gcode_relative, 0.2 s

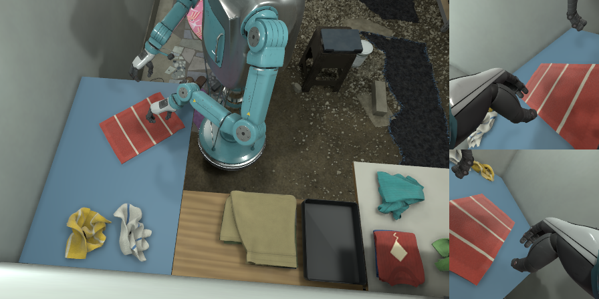R 423 -119 143, 17 3 -99, 97 17 17, 40, tips 15 19 124, 21 75 126, 4 74 126. L 413 119 144, 18 -3 -98, -97 17 -18, 40, tips 15 -19 124, 21 -74 125, 4 -74 125. Base. Camera 404 787 1213, -16 -37 -92, -93 37 2

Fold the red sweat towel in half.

T1 G91 G1 X-5.3 Y3.1 Z-3.9 A0.3 B0.5 C-3.5 S52.3
T1 M100 (thumb) 0.2 -6.7 -0.2
T1 M100 (index) 0.1 6.5 0.5
T1 M100 (middle) 0.0 7.0 0.0
T2 G91 G1 X7.4 Y2.0 Z-3.8 A-0.1 B0.7 C-2.1 S53.0
T2 M100 (thumb) 0.1 7.3 0.0
T2 M100 (index) 0.3 -6.2 0.2
T2 M100 (middle) 0.0 -7.1 0.0
